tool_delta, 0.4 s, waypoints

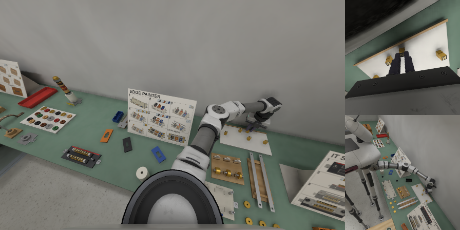R 510 637 430, 0 100 0, 87 0 -49, 12. Base. Head 0 49. Camera 685, 0 75 66, 100 0 0

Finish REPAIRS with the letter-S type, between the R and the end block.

R461468442500500483488 B500500500 E500500
